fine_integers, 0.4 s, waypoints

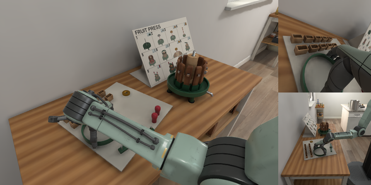R 650 96 23, 1 -2 -100, 75 -67 2, 115, tips 21 -27 140, 28 136 143, 5 137 144, -16 132 143. Base. Camera 231 245 518, 60 -51 -61, -66 -75 -1
65009,9587,2320,28488,12768,113,11520,2145,-2744,14000,2771,13642,14262,521,13669,14382,-1627,13165,14290,0,0,0

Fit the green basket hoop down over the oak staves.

64868,8059,4714,28597,12665,75,11520,1645,-443,14603,2672,10940,14964,621,12067,14684,-1570,12587,14459,-7,1,4
